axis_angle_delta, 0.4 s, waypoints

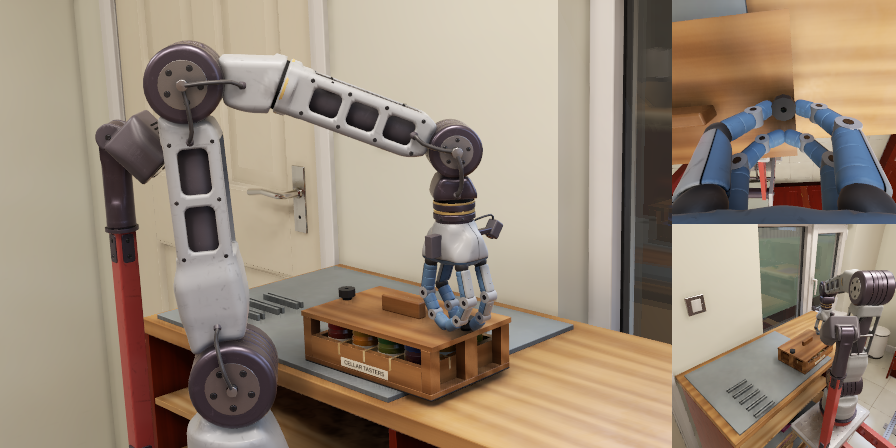R 588 -182 110, 0 -1 -100, 6 -100 1, 20, tips 18 -18 146, 18 18 146, -18 6 142, -18 -6 142. Base. Camera -418 -1314 601, 56 80 -22, 81 -59 -5

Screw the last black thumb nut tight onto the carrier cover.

position: 0.7 1.4 0.0; rotation: 0.00 -0.01 -1.00 52.3; gripper: 0.5; thumb: 0.0 1.6 -0.6; index: 0.0 -2.5 -1.1; middle: 0.0 -1.0 -0.4; ring: 0.0 0.9 -0.4
base: 0.0 0.0 0.0
